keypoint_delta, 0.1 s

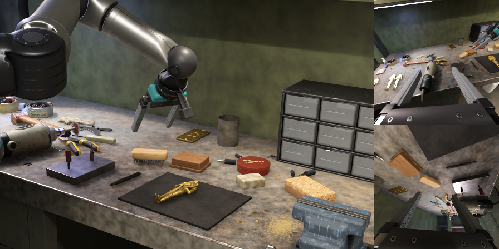R -74 402 1261, -30 79 54, -88 0 -47, 80. L -505 297 1195, 58 36 73, 78 2 -63, 80. Camera 1383, 1 30 95, 100 -3 0

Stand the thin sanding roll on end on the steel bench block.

done
